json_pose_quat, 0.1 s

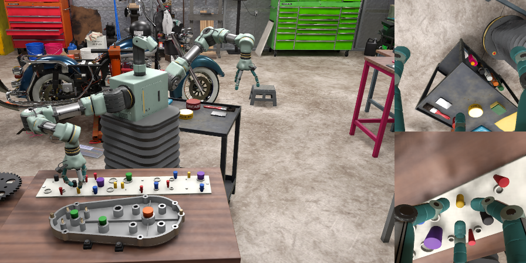R 135 -547 1049, 0 0 -100, -95 31 0, 35, tips 0 -26 146, 22 13 147, -22 13 147. L 413 436 1300, 0 0 -100, 0 -100 0, 142, tips 0 82 147, 71 -41 147, -71 -41 147. Base. Camera 1284 -1331 1909, -50 75 -42, 83 56 1
{"right": {"position": [0.135, -0.547, 1.049], "rotation": [0.001, 0.586, -0.810, 0.001], "gripper": 0.035, "thumb": [0.000, -0.026, 0.146], "index": [0.022, 0.013, 0.147], "middle": [-0.022, 0.013, 0.147]}, "left": {"position": [0.413, 0.436, 1.300], "rotation": [0.000, 1.000, 0.000, -0.001], "gripper": 0.142, "thumb": [0.000, 0.082, 0.147], "index": [0.071, -0.041, 0.147], "middle": [-0.071, -0.041, 0.147]}, "base": [0.000, 0.000, 0.000]}

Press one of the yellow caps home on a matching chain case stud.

{"right": {"position": [0.135, -0.547, 1.047], "rotation": [0.000, 0.587, -0.810, 0.000], "thumb": [0.000, -0.025, 0.146], "index": [0.021, 0.013, 0.146], "middle": [-0.023, 0.013, 0.147]}, "left": {"position": [0.414, 0.435, 1.300]}}
